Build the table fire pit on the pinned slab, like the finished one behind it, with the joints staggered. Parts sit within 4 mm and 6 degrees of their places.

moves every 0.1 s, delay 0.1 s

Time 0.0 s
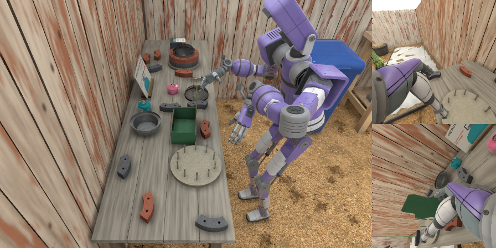C542 R540716583494498400407536505096t515488623i521606624m504606625r487607622e641718623 L554702463451587499509506599096t515512623i521394624m504394625r487393622e596648420

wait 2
L500501502502499500500
L500503506505499500500
L500506510508498501500
L500508514511497502500
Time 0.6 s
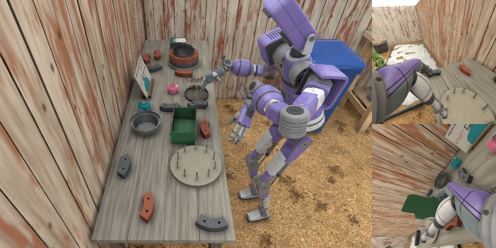C542 R540716583494498400407536505096t515488623i521606624m504606625r487607622e641718623 L553703466451587504507500600096t515512623i521394624m504394625r487393622e596649420

L501509518514496501500e498514501
L501509522517495501500e499518500
L502510525521493501500e500519500
L503510528524491500500e500520500
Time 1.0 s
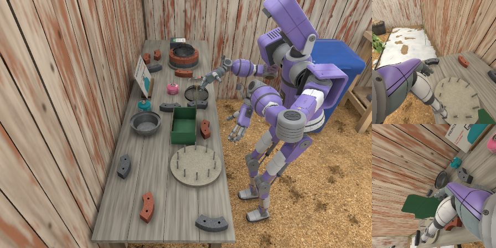C542 R540716583494498400407536505096t515488623i521606624m504606625r487607622e641718623 L554707476448583521499475597096t515512623i521394624m504394625r487393622e595656421

L504510530527489499500e502523500
L504508532529487498500e503524500
L505506535531484496500e504527501
L506503535533481494500e506529501
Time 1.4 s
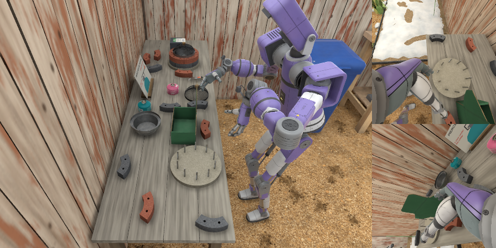C542 R540716583494498400407536505096t515488623i521606624m504606625r487607622e641718623 L555710491443571543480438576096t515512623i521394624m504394625r487393622e596667421

L506499534535478493500e509530500
L507497532536476490500e511532500
L506492531538475487500e514532501
L504488528539473484500e518533501
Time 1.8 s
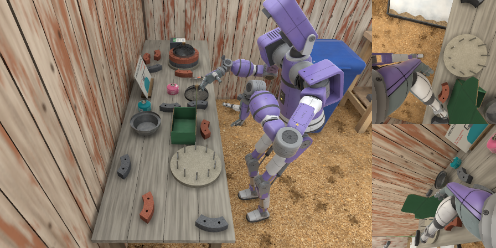C542 R540716583494498400407536505096t515488623i521606624m504606625r487607622e641718623 L557708505434553554451416523096t515512623i521394624m504394625r487393622e600680422

L503485523539471482500e522533502
L501483516538470479500e524531502
L499479510540469476500e528531502
L497477503539470474500e531529502
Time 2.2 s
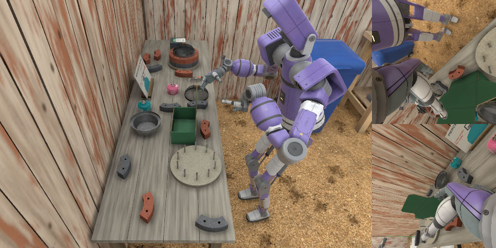C542 R540716583494498400407536505096t515488623i521606624m504606625r487607622e641718623 L557700513425544550434443451096t515512623i521394624m504394625r487393622e610694423

L497475499541473473500e535526501
L496472495543481477500e539522499
L493469488543485484500e542517498
L487466477543484487500e544512497
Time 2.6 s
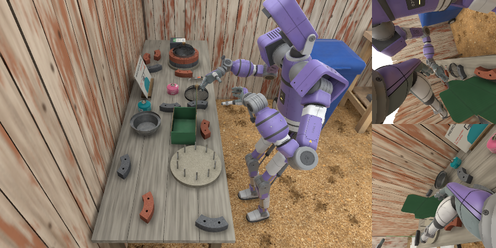C542 R540716583494498400407536505096t515488623i521606624m504606625r487607622e641718623 L555688510424538552447509416096t515512623i521394624m504394625r487393622e626703423

L481468463541480489500e543507497
L475473449539476489500e543504497
L473480436536473489500e542500498
L474489427533471489500e540497499
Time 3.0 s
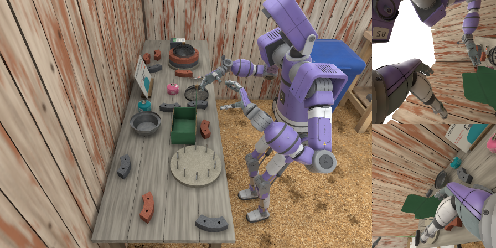C542 R540716583494498400407536505096t515488623i521606624m504606625r487607622e641718623 L546675489413524542482564426096t515512623i521394624m504394625r487393622e644705421

L477499419530469488500e538494499
L482508416526469487500e535491498
L488515414523468486500
L496521416520469485500
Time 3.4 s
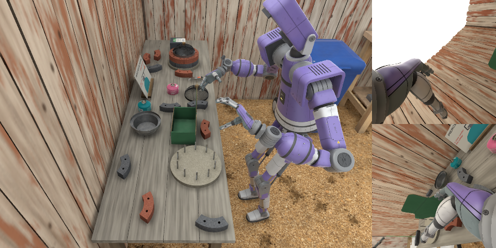C542 R540716583494498400407536505096t515488623i521606624m504606625r487607622e641718623 L538678452406531511524588460096t515512623i521394624m504394625r487393622e659701421

L503525421517471485500
L509528425515472484500e523484498
L514529433513474485500e520486499
L518529441511476485500e517485498
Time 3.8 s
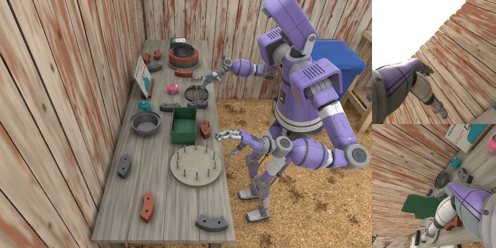C542 R540716583494498400407536505096t515488623i521606624m504606625r487607622e641718623 L542689419416552485553585497096t515512623i521394624m504394625r487393622e669694420

L520528448510478486500e515486498
L521524457509482487500e512487498
L521521465507485488500
L519519471506487489500
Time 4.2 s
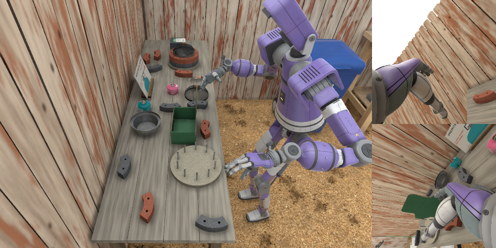C542 R540717583494498400407536505096t515488623i521606624m504606625r487607622e641718623 L552701399434570473565572525096t515512623i521394624m504394625r487393622e675688419

L516514477505489491500
L514511483503491493500
L510508489502494495500
L506506493502497497500
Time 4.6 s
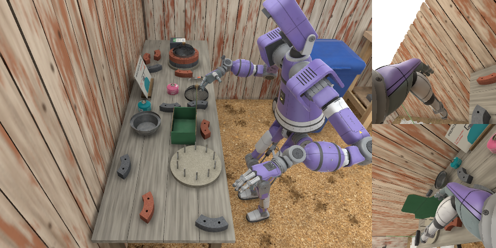C542 R540716583494498400407536505096t515488623i521606624m504606625r487607622e641718623 L559707391445578469568563538096t515512623i521394624m504394625r487393622e677685419

L502502497
hold
hold
R500497500501502501500t500501500i500499500m500499500r500499500 L505500501498499499500t500499500i500501500m500501500r500501500
R500493501503504502500t500506501i500494501m500493500r500493500 L512501503496500498500t500494501i500506501m500507500r500507500
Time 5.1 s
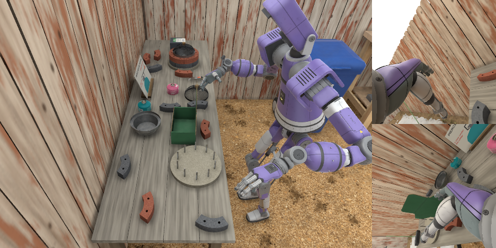C542 R540716583493498400407535506096t515488623i521605624m504606625r487606622e641718623 L560707390447579468568562539096t515512623i521395624m504394625r487393622e678685419

R499487502506507503500t500511501i500489501m500488500r500488500 L525505506494500496500t500489501i500511501m500512500r500512500
R498481504508510504500t500508501i500493501m500488500r500488500 L537511507492500494500t500485501i500514501m500512500r500512500
R493476508509513505500t500506500i500495500m500495500r500495500 L545517509490501492500t500487500i500512500m500512500r500512500
R488475512510514506500t500501500i500499500r500497500 L546522509490501491500t500498500i500501500m500501500r500506500
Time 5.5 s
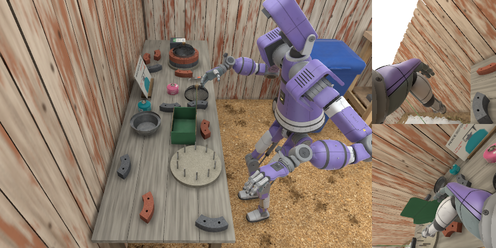C542 R538709585478509403407528523082t515498624i521596626m504594625r488594622e645715625 L575712393453579460574560532073t515497624i521410626m504407625r488407622e690686428

R484481516511513505500t500512501i500494501m500498500 L538524507491501491500t500488500i500506500m500505500r500507500
R479487520512513504500t500503500i500498500 L529524506492500491500t500496500i500502500m500502500r500502500e520498520
R477494521512514503500t500510501i500495501m500497500 L517517504495500494500i500504500m500505500r500504500
R477499521512514503500t501520499i500488500m500493500 L508510502498500497500t500498500m500501500
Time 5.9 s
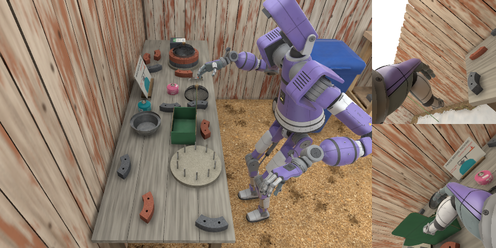C542 R530703592462521410411518542072t515505625i521592626m504592625r488593622e642713629 L588720395462579451580554525063t515490625i521413626m504411625r488413622e699685437

R476504521512513502500t500497500i500500499m500499500 L503506500t501483499i500509500m500505500
R476507521513513501500m500501500 L501502500t500501500i500501500m500502500
R476510521513513500500 Li500500499m500502500
R477513520513513500500t500494499i500503500 Li500497500
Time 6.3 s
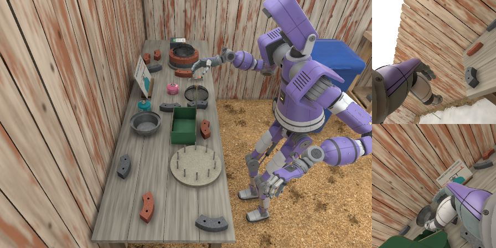C542 R519706601445535424421506561070t515505625i521590625m504591625r488593622e635716627 L589722396463579451581553524053t516484624i521417626m504415625r488415622e700686438

R477515520513513499500
R477516520514513497500
R477518519513513496500
R476520519513513496500
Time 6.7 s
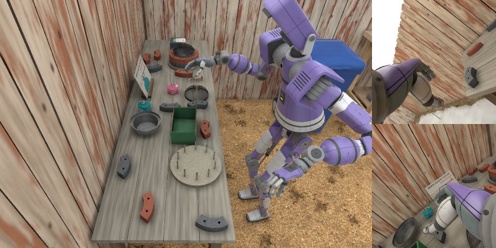C542 R507714612432551447435493576075t515502624i521592625m504591625r488593622e625721620 L589722396463579451581553524061t515491624i521415626m504415625r488415622e700686438

R477522519513512495500
R477524518513512493500
R479525517512512492500
R480525515511512492500
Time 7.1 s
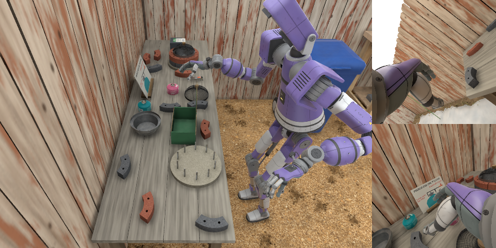C542 R498723619430564467447484583075t515502624i521592625m504591625r488593622e614725613 L589722396463579451581553524061t515491624i521415626m504415625r488415622e700686438

R483524513510512492500
R487519509509510492500
R492513505506506494500
R496508503503503497500
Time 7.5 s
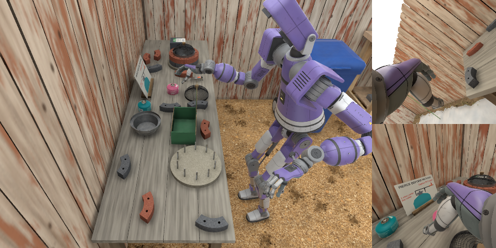C542 R492733625435575488458477588075t515502624i521592625m504591625r488593622e606726607 L589722395463579451581553524061t515491624i521415626m504415625r488415622e700686438

R499505502
hold
hold
hold
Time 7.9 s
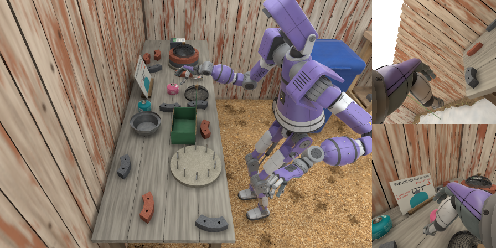C542 R491735626436576490459477588075t515502624i521592625m504591625r488593622e605726606 L589722395463579451581553524061t515491624i521415626m504415625r488415622e700686438

hold
B500497500
B501494500
R499500501 B502490500
B502487500
B502484500
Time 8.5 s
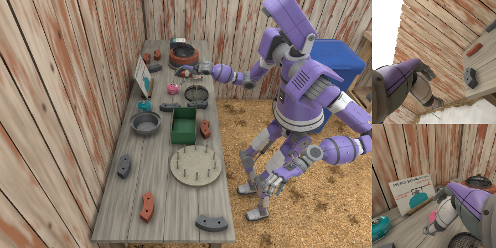C542 R490734629436576490459477588075t515502624i521592625m504591625r488593622e604726610 L588722398463579451581553524061t515491624i521415626m504415625r488415622e698686442

B502481500
B503479500
B503476500
B504473500
